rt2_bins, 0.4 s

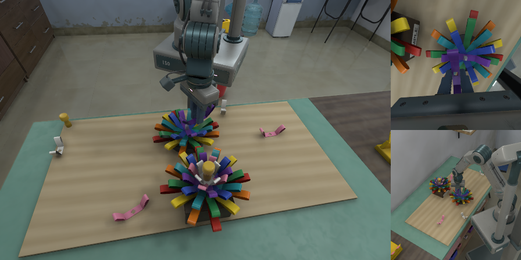R 453 180 128, 0 1 -100, -56 -83 -1, 17. Base. Camera 866 318 545, -64 -22 -74, -36 93 4

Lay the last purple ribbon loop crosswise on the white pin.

0 130 107 112 127 128 91 227 128 128 128
